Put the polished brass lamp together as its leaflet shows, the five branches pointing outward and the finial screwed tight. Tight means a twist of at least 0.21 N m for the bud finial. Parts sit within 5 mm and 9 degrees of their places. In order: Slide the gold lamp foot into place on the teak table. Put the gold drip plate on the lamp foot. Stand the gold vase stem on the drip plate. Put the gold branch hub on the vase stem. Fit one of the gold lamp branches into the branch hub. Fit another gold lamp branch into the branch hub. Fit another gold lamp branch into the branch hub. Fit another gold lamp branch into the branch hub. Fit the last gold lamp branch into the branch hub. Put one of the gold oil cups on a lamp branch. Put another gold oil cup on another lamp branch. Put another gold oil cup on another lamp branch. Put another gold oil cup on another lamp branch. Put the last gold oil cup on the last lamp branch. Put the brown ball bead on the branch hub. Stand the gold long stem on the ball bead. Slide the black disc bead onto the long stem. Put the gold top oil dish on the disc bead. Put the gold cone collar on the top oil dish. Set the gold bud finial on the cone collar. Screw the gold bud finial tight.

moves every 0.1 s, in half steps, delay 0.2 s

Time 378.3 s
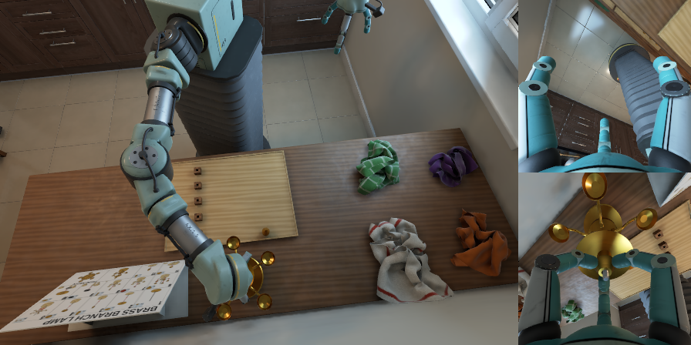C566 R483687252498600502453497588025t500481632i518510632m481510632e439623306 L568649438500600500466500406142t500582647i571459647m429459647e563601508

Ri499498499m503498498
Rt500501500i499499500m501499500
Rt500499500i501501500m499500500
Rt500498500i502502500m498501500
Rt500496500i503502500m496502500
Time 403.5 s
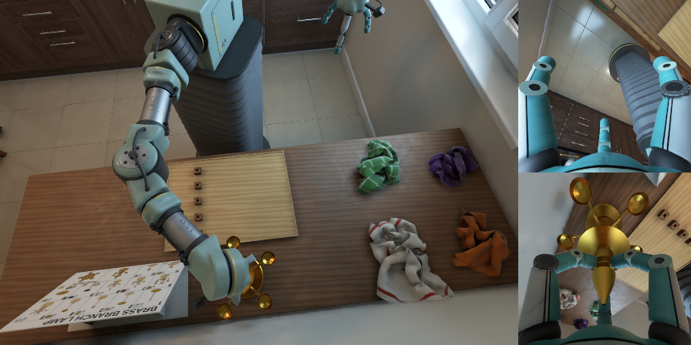C566 R483682253499600500501500600022t500479632i516508632m484509632e436623306 L568649438500600500466500406142t500582647i571459647m429459647e562601508

R499494504500640500500
R499494504500640500500
R499494504500640500500
R499496504500640500500
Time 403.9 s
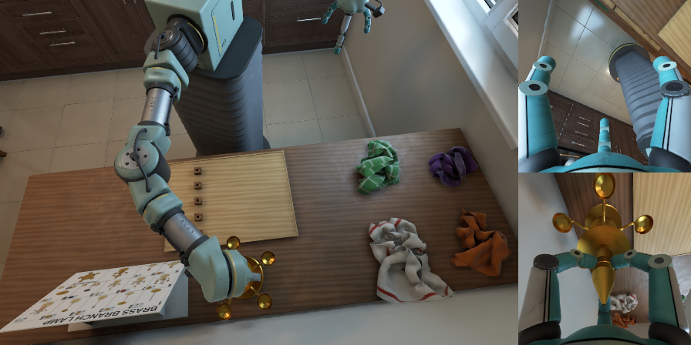C566 R483682253499600501571500570022t500479632i516509632m484509632e437624306 L568649438500600500466500406142t500582647i571459647m429459647e562601508

R499494504500640500500
R499494504500640500500
R499494504500640500500
R497494503500640500500e506500503
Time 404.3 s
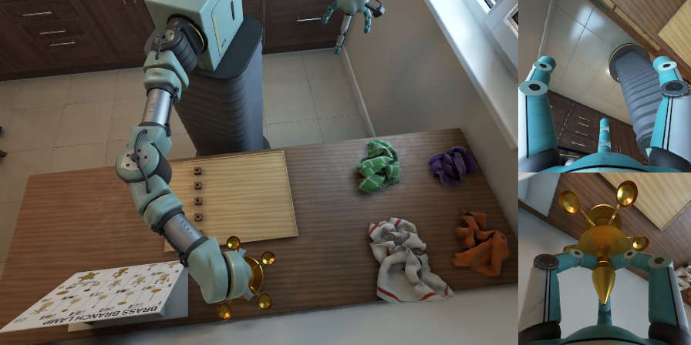C566 R483682252500600502600500500022t500480632i516509632m483509632e437625306 L568649438500600500466500406142t500582647i571459647m429459647e562601508

R496494504500640500500
R496494504500640500500
R497496506499636499500
R497496506499606499500
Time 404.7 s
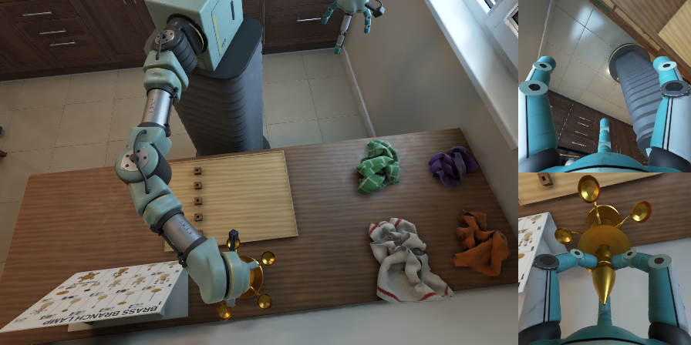C566 R483682252501600501571500430022t500480632i516509632m483510632e436625306 L568649438500600500466500406142t500582647i571459647m429459647e562601508

R497494506499570499500e506510497
R500494506500540500500e513520498
R500494506500526500500e517532499 Le501502493
R499494504500522500500i494498497m505496497e517540499 Le501502493
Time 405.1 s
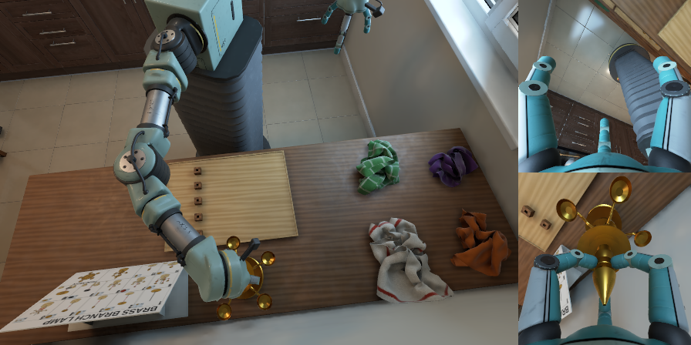C566 R483682252502600500530500405022t500480632i516509632m483510632e435627306 L568649438500600500466500406142t500582647i571459647m429459647e562601508

R499494504500520500500m506496496e518540501 Le501500493
R497496506500520500500t500504497i494497496e518536501
hold
hold
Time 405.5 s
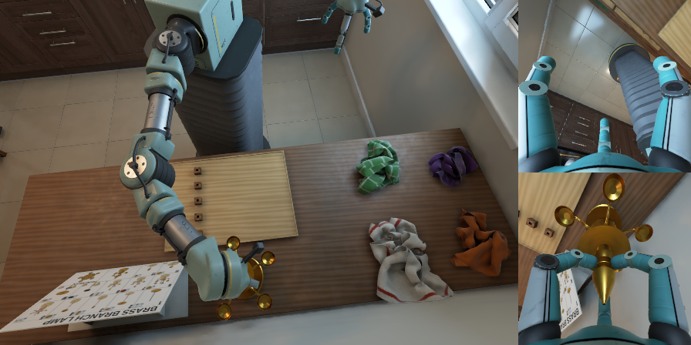C566 R483682252502600500518500402022t500480632i516509633m483510632e437633306 L568649438500600500466500406142t500582647i571459647m429459647e562601508

hold
hold
R499494504
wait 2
Rt500502499i497498498m503498498
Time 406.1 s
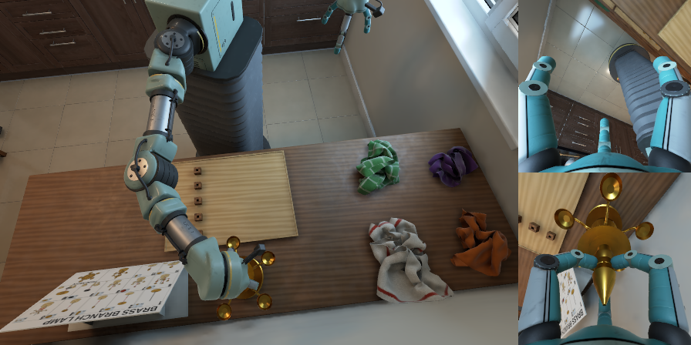C566 R483682252502600500515500401023t500480632i516509632m483510632e437634306 L568649438500600500466500406142t500582647i571459647m429459647e562601508

Rt500501500i499500500m501500500
Rt500499500i501501500m499501500
Rt500497500i502502500m498501500
Rt500496499i503502499m497501499
hold
Rt500499500
Ri502501500m499501500
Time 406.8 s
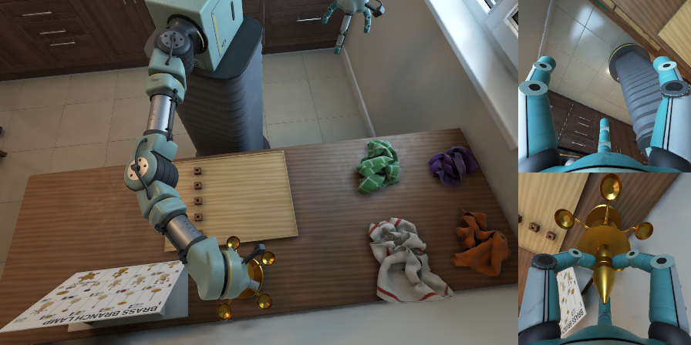C566 R483682252502600500515500401029t500476631i518511632m480511632e437634306 L568649438500600500466500406142t500582647i571459647m429459647e562601508

R496498504500488500500t500500501m499501501
R497498503500468500500
R499496504500434500500
R499496504499400499500i501500500
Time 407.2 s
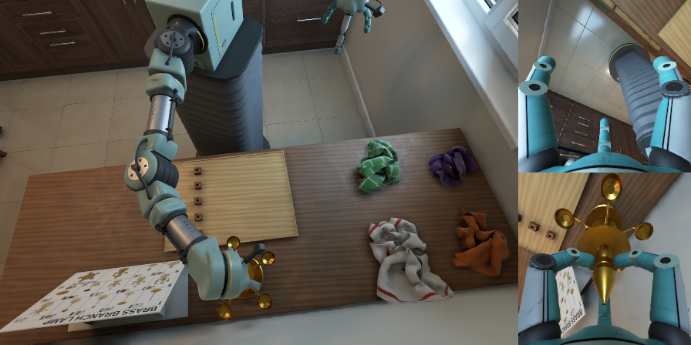C566 R483682252502600500521500402032t500476632i520513632m479512632e437634306 L568649438500600500466500406142t500582647i571459647m429459647e562601508

R500496506499374499500
R500496506499360499500
R500496506500354500500
R500496506500354500500
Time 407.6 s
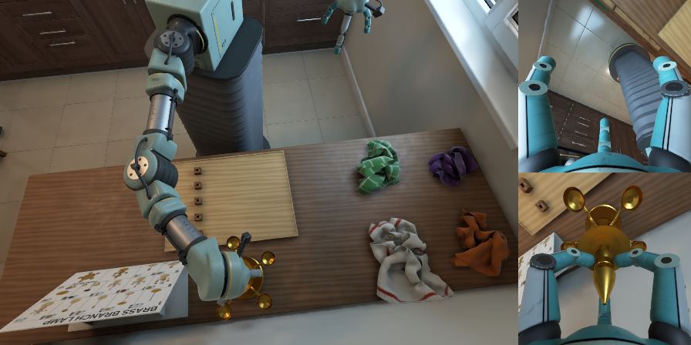C566 R483682252502600501574499432033t500476632i521512632m479512633e437633306 L568649438500600500466500406142t500582647i571459647m429459647e562601508

R500496506499354501500
R497496506500354500500
R497496506500352500500
R497496506500352500500
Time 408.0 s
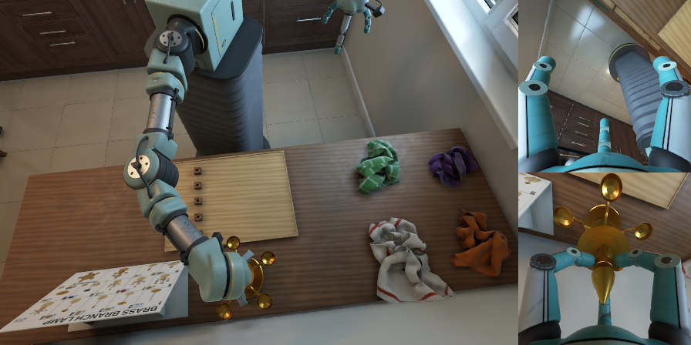C566 R483682253500600502600500507033t500476632i521513632m479512633e438632306 L568649438500600500466500406142t500582647i571459647m429459647e562601508

R497496506499352499500
R497496506499354499500
R496496504500354500500
R497496506500354500500
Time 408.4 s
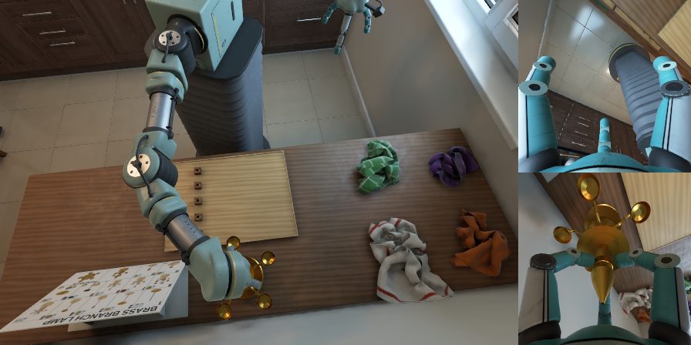C566 R483682253499600501563499578033t500476632i521513632m479512633e437631306 L568649438500600500466500406142t500582647i571459647m429459647e562601508

R496496504500352500500
R496498504499352499500
R496496504499352499500
R494496503499354499500
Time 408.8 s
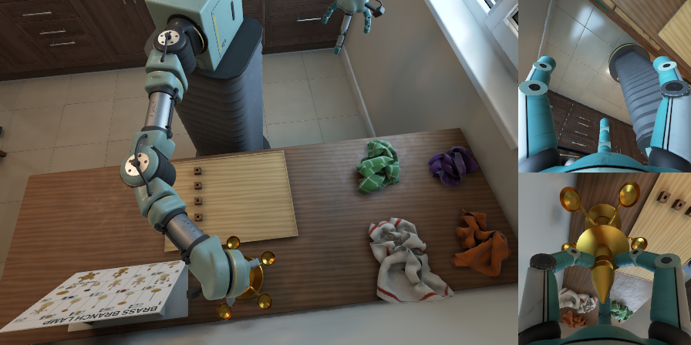C566 R483682253499600500486499599033t500476632i521513632m479512633e437630306 L568649438500600500466500406142t500582647i571459647m429459647e562601508

R496496502499354501500
R497496503500354500500
R497496503500352500500
R499496501500352500500
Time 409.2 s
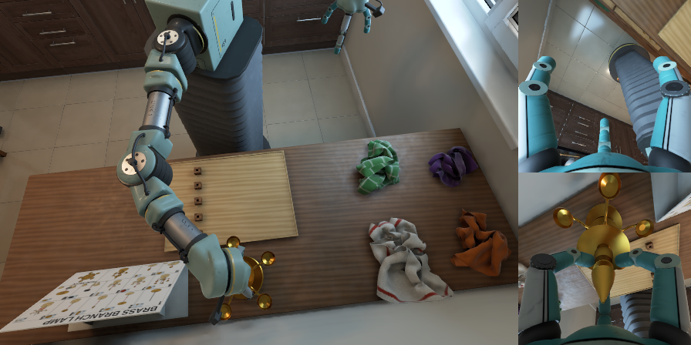C566 R482682253499600499418500558033t500476632i521513632m479512633e436629306 L568649438500600500466500406142t500582647i571459647m429459647e562601508

R499496501499352499500
R499496501499354499500
R497496503500354500500
R499496501500354500500
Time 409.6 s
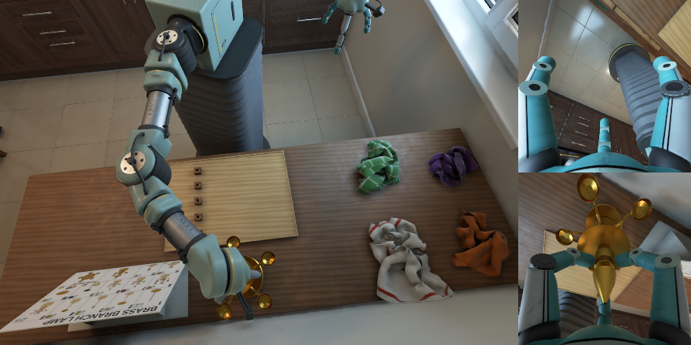C566 R483682252500600499402500479033t500476632i521513632m479512633e435628306 L568649438500600500466500406142t500582647i571459647m429459647e562601508

R499496501500352500500
R500496503500352500500
R500496503500364500500
R500496503499388499500
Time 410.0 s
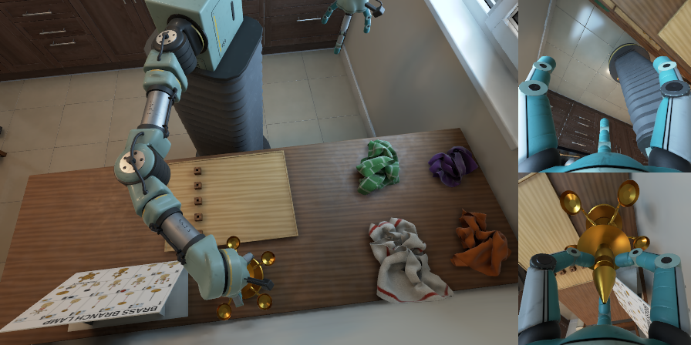C566 R483682252501600499448500414033t500476632i521513632m479512633e435627306 L568649438500600500466500406142t500582647i571459647m429459647e562601508

R499496504499420499500
R499496504
R499496504500480500500
hold
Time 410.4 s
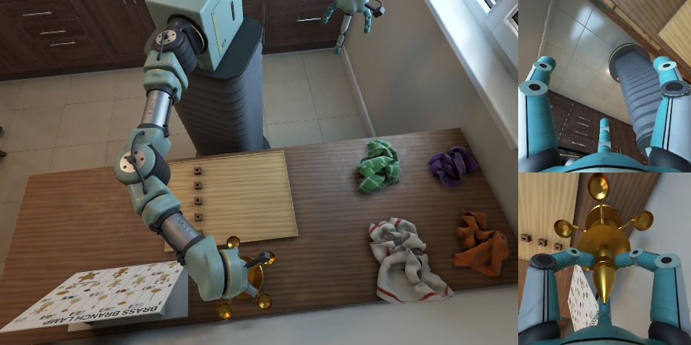C566 R483682252502600500498500400033t500476632i521513632m479512633e435627306 L568649438500600500466500406142t500582647i571459647m429459647e562601508

R499496504
hold
Rt500504500i497498500m504498500
Rt500505500i496498500
Ri496498500m504497500
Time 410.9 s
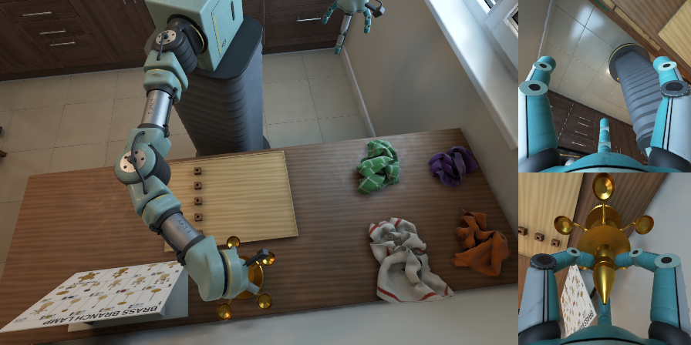C566 R483682252502600500501500400033t500476632i521512632m479512633e435627306 L568649438500600500466500406142t500582647i571459647m429459647e562601508

Rt500499500i496498500m504497500
Rt500498500i496497500m504497500
Rt500500499i500499500m501499499
Rt500503499i497498498m504498497
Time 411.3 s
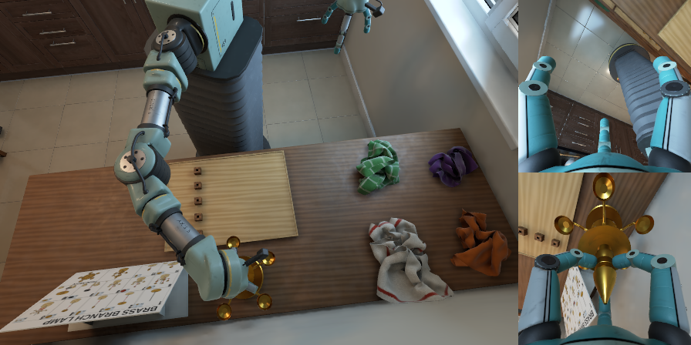C566 R483682252502600500501500400024t500478632i517510633m483509633e435627306 L568649438500600500466500406142t500582647i571459647m429459647e562601508

Rt500505498i494497496m506497495
R499496504500504500500t500503499i495498497m505498497
R499496504500520500500
R499496504500546500500
R497496506500580500500
R497496506500608500500
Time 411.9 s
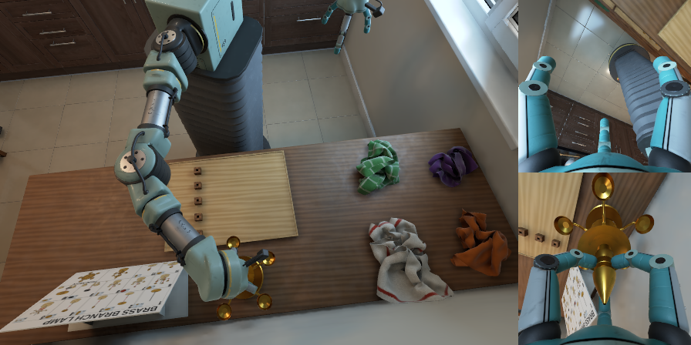C566 R483682252502600500495500400023t500479632i517509632m484509632e435627306 L568649438500600500466500406142t500582647i571459647m429459647e562601508

R497496506500628500500
R497496506500636500500
R497496506500638500500t500503498i495498497m505497497
R497496506500640500500t500504498i494498497m505496497
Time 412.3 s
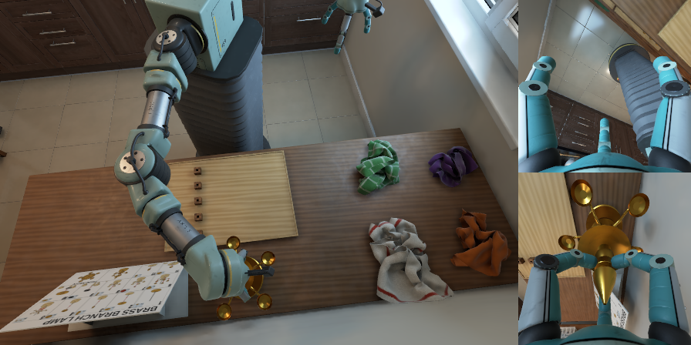C566 R483682252501600499441500419023t500479632i517509632m484510632e435628306 L568649438500600500466500406142t500582647i571459647m429459647e562601508

R497496506500640500500i493497496m506496496
R497496506499640501500
R497496506500640500500t500504498
R497496506500640500500
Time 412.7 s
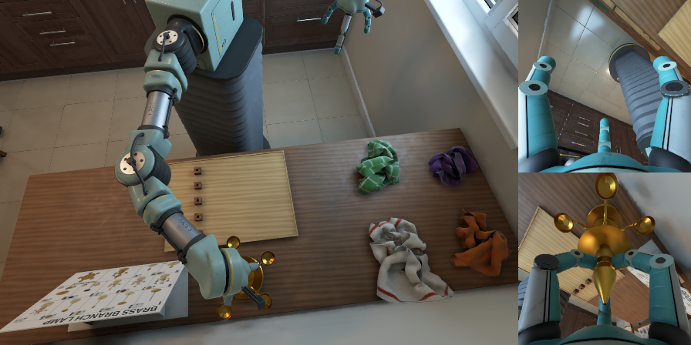C566 R483682252500600499401500484022t500480632i517509632m484509632e435629306 L568649438500600500466500406142t500582647i571459647m429459647e562601508

R497496506500640500500
R497496506500640500500
R499496507500640500500
R499496507500640500500
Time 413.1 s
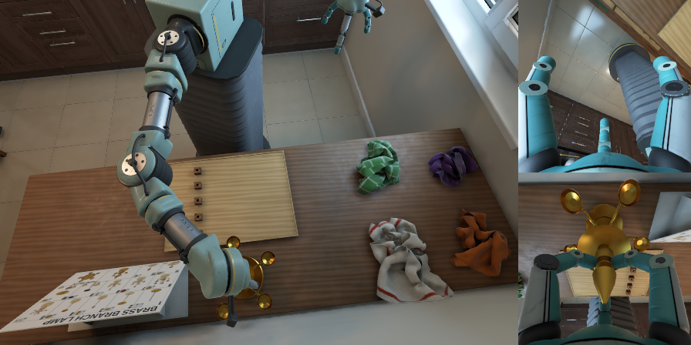C566 R483682253499600499418500558022t500480632i517509632m484509632e436630306 L568649438500600500466500406142t500582647i571459647m429459647e562601508

R499496507500638500500
R499496507500638500500
R500496506500640500500
R500496506500640500500
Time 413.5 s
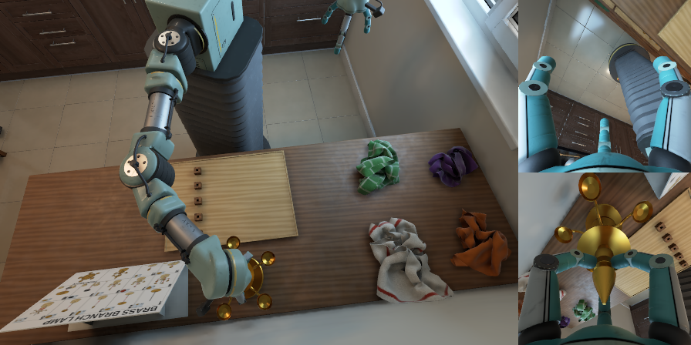C566 R483682253499600500482500598022t500479632i517509632m484508632e437631306 L568649438500600500466500406142t500582647i571459647m429459647e562601508

R499496504500640500500
R499496504500640500500
R499496504500640500500
R499496504500640500500t500505497i494499497m506497497
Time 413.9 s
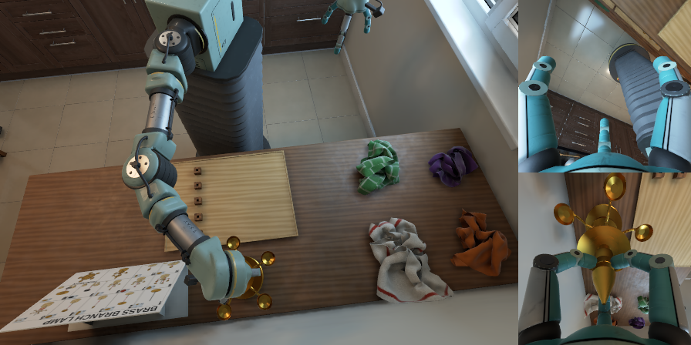C566 R483682252499600501556500583022t500479632i516509632m484509632e438632306 L568649438500600500466500406142t500582647i571459647m429459647e562601508

R499496504500638500500
R499496504500638500500
R499496504500640500500
R499496504500640500500
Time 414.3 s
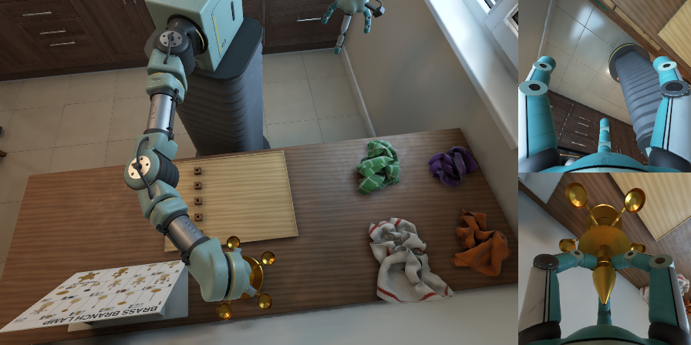C566 R483682252500600501598500520022t500480631i516509632m484509632e438633306 L568649438500600500466500406142t500582647i571459647m429459647e562601508

R499496504499640499500
R499496504499640499500
R499496504500640500500
R499496504500634500500
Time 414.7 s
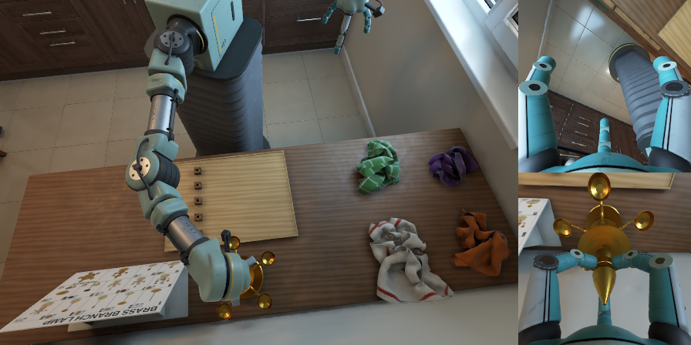C566 R483683252501600501584500445022t500480631i516510632m484509632e438634306 L568649438500600500466500406142t500582647i571459647m429459647e562601508

R499496504500608500500
R499496504500576500500
R499494504499552499500
R499496504500538500500
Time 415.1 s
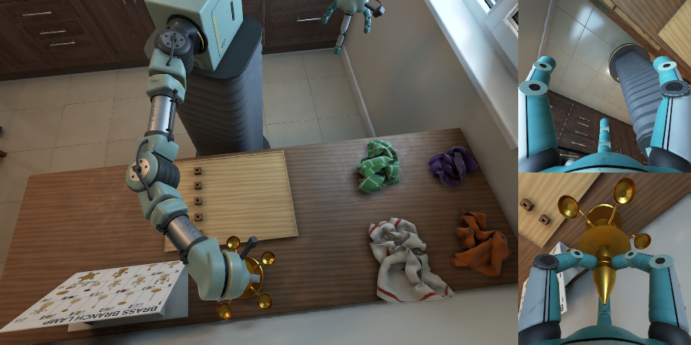C566 R483683252501600500529500404022t500480631i516510632m484509632e438636306 L568649438500600500466500406142t500582647i571459647m429459647e562601508

hold
R499496504500512500500
hold
hold
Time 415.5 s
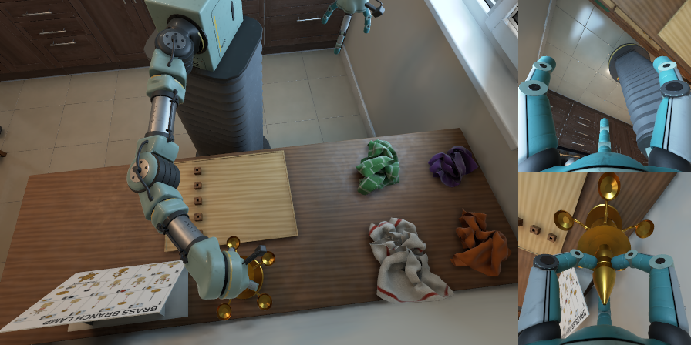C566 R483683252501600500509500400022t500480631i516510632m484509632e438637306 L568649438500600500466500406142t500582647i571459647m429459647e562601508

hold
Rt500504498i495498498m506498497
Rt500502499i498499499m503499499
Rt500499500i501500500m499500500
Rt500498500i501501500m498501500
Rt500497500i502502500m498501500
Rt500497500i503502500m498502500
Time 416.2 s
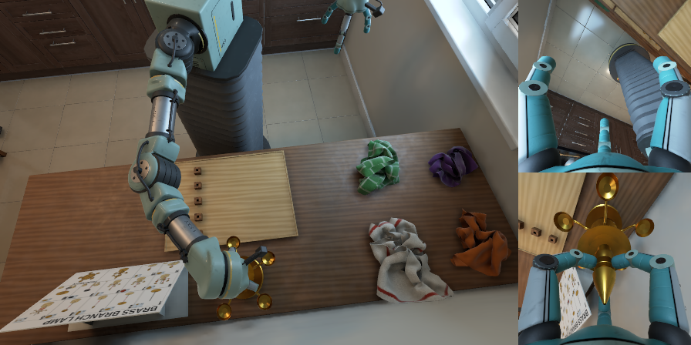C566 R483682252501600500508500400025t500478632i517510632m482509633e438637306 L568649438500600500466500406142t500582647i571459647m429459647e562601508

hold
Rt500499500
Rm498501500
R496496504500484500500i501500500
R497496503500460500500t500500501i501500500
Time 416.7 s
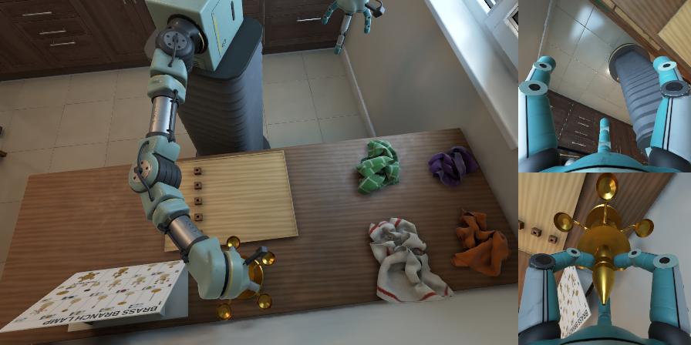C566 R483682252501600500508500400031t500476632i520512632m480511633e438637306 L568649438500600500466500406142t500582647i571459647m429459647e562601508

R499496504500426500500
R500496506500394500500
R500496506500370500500
R499496504499358499500
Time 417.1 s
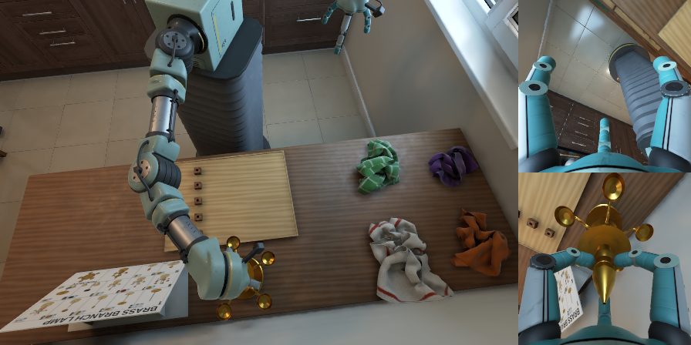C566 R483682252501600500533500405033t500475633i521512632m479512633e438636306 L568649438500600500466500406142t500582647i571459647m429459647e562601508

R499496504499354499500
R497496506500354500500
R497496506500354500500
R499498507500354500500
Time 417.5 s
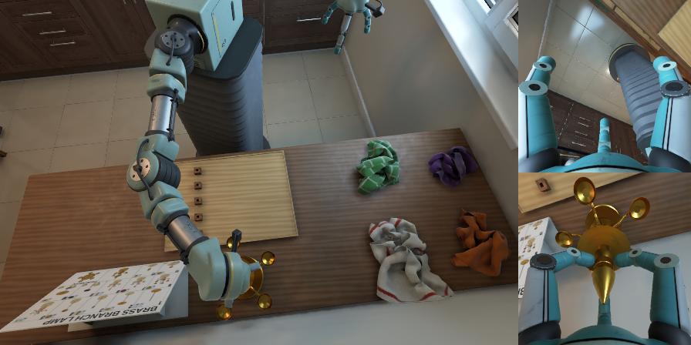C566 R483682252501600501589499455033t500475633i521512632m479512633e438634306 L568649438500600500466500406142t500582647i571459647m429459647e562601508

R500498506500352500500
R499496507500352500500
R497496506500352500500
R497496506500354500500
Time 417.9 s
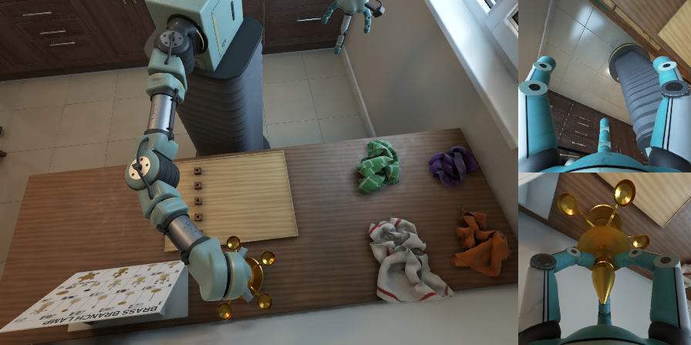C566 R483682253500600502594500535033t500475633i521512632m479512633e438633306 L568649438500600500466500406142t500582647i571459647m429459647e562601508

R496496504500354500500
R496496504500354500500
R496496504499352499500
R496496504499352499500
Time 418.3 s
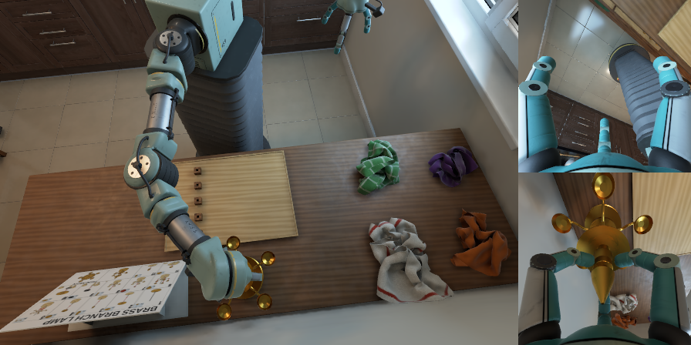C566 R483682253499600501539499592033t500475633i521512632m479512633e438631306 L568649438500600500466500406142t500582647i571459647m429459647e562601508

R496496504500352500500
R497496503500354500500
R497496503500354500500
R497496503500354500500
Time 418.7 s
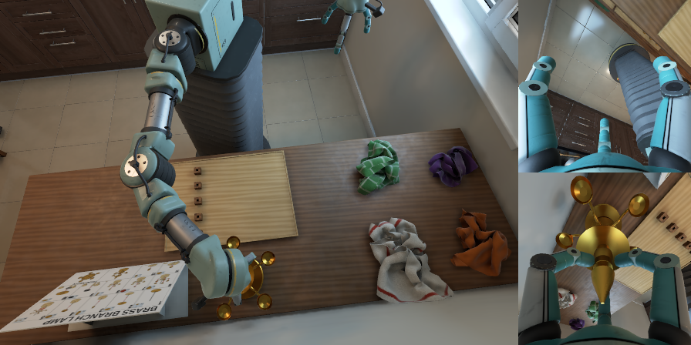C566 R483682253499600500459500591033t500475633i521512632m479512633e436630306 L568649438500600500466500406142t500582647i571459647m429459647e562601508

R497496503500352500500
R497496503499352499500
R497496500499352499500
R499496501500354500500
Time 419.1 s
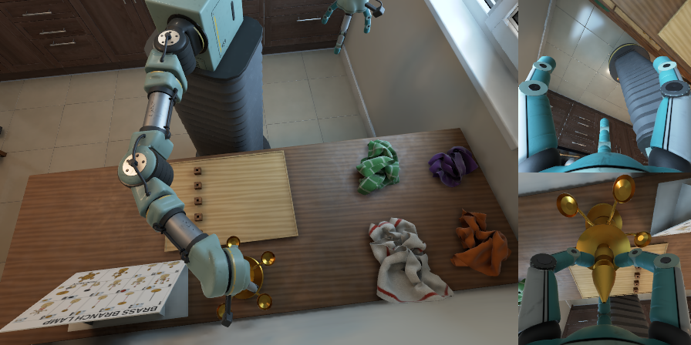C566 R483682253499600499405499532033t500475633i521512632m479512633e435630306 L568649438500600500466500406142t500582647i571459647m429459647e562601508

R499496501500354500500
R500496503500354500500
R500496503500352500500
R499496501500354500500
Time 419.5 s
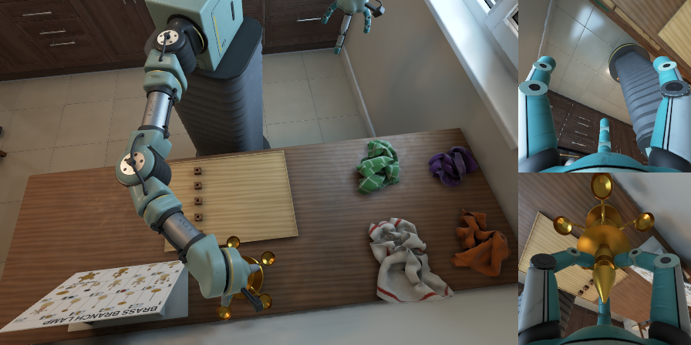C566 R483682252500600499412500453033t500475633i521512632m479512633e435629306 L568649438500600500466500406142t500582647i571459647m429459647e562601508

R500496503500370500500
R500496503500392500500
R499496504499426499500
hold
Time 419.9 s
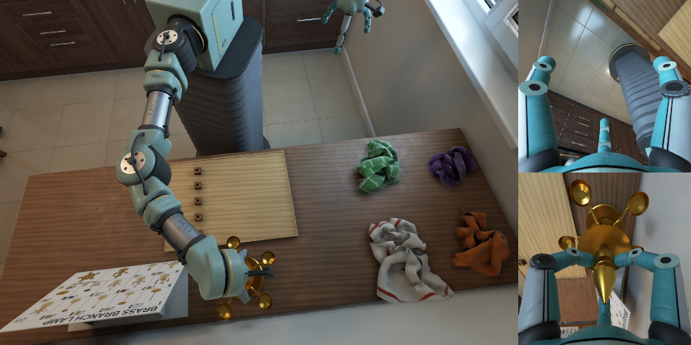C566 R483682252501600499470500405033t500475633i521512632m479512633e435628306 L568649438500600500466500406142t500582647i571459647m429459647e562601508

hold
R499496504500496500500
hold
hold
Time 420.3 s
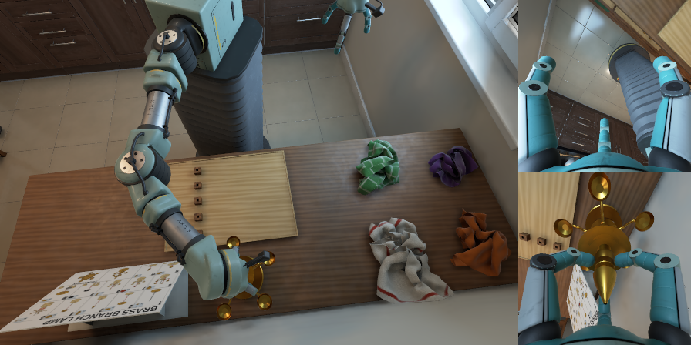C566 R483682252502600499494499400033t500475633i521512632m479512633e435628306 L568649438500600500466500406142t500582647i571459647m429459647e562601508

hold
Rt500505500i496498500m505498500
hold
Rt500505500i496497500m505497500
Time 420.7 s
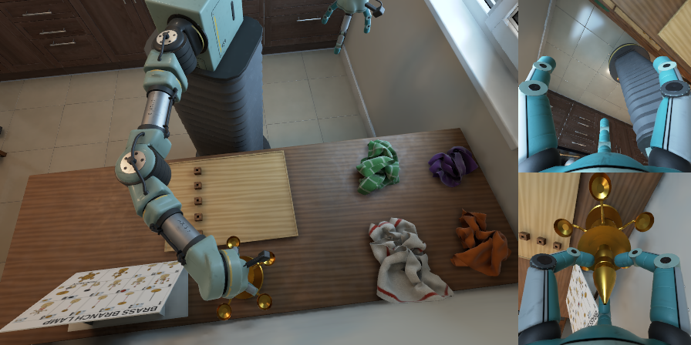C566 R483682252502600500494500400031t500477633i520512632m479512633e435628306 L568649438500600500466500406142t500582647i571459647m429459647e562601508

Rt500499500i496497500m505497500
Rt500499499i499499499m501499499
Rt500502498i497498498m504498497
Rt500505497i494497496m506497495
Rt500506497i493497495m507496495
R499496504500506500500t500505498i493497496
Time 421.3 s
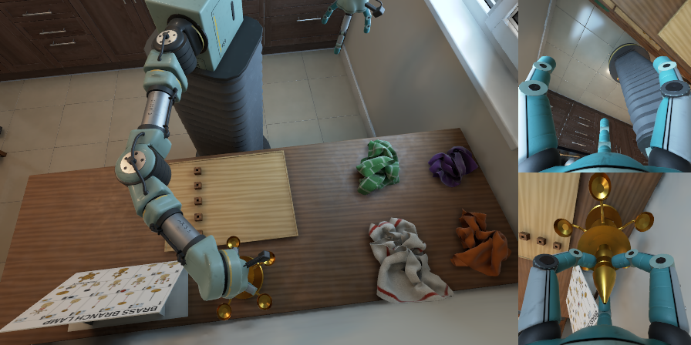C566 R483682252502600500494500400023t500479632i517509632m484509633e435628306 L568649438500600500466500406142t500582647i571459647m429459647e562601508

R497496503500526500500t500504498
R497494503500556500500
R496496504500592500500
R496496504500620500500i494497497
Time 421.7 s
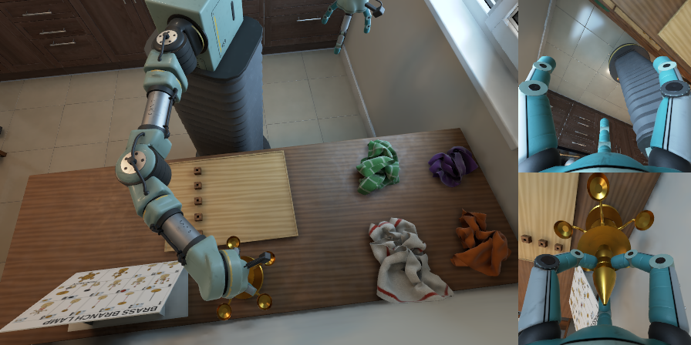C566 R483683252501600500483500402022t500480632i517509632m484509632e435628306 L568649438500600500466500406142t500582647i571459647m429459647e562601508

R496496504500638500500t500502499i496499498m504497498
R496496504500644500500i495498497m505496497
R496496507500646500500t500503499i494498497
R496496507500646500500t500504498i493498496m506496496
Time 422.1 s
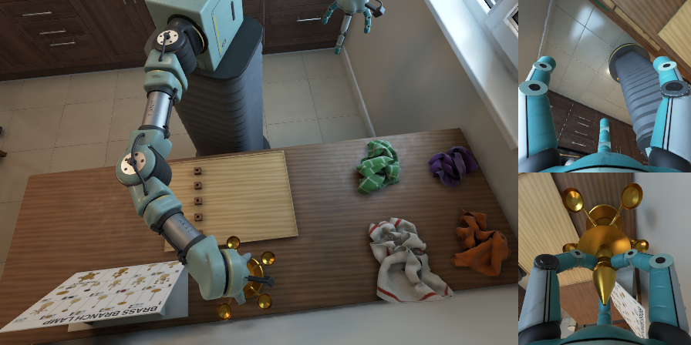C566 R483683252501600499423500436023t500480632i517509632m484509632e435629306 L568649438500600500466500406142t500582647i571459647m429459647e562601508

R496496507500648500500
R499496507500648500500
R499496507499648501500e516500501
R499494507500648500500
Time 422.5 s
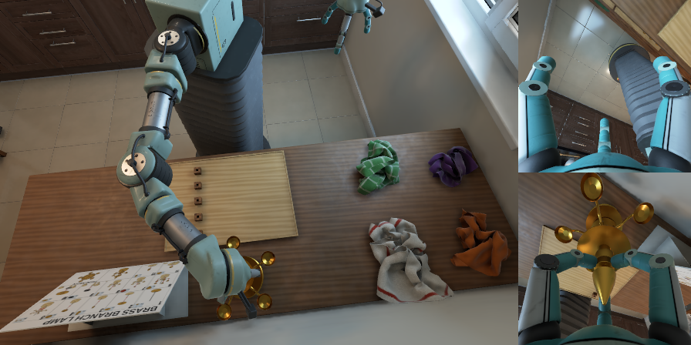C566 R483683252500600499401500512022t500480632i517508632m484509632e435630306 L568649438500600500466500406142t500582647i571459647m429459647e562601508

R499494507500648500500
R499496507500648500500
R499496507500646500500
R499496507500646500500
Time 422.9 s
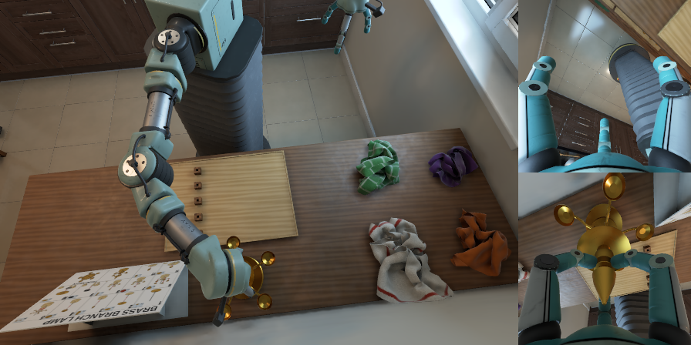C566 R483683252499600500441500581022t500480632i517508632m484509632e436630306 L568649438500600500466500406142t500582647i571459647m429459647e563601508

R499496507500648500500
R500496506500648500500
R500496506500648500500
R500494506500648500500
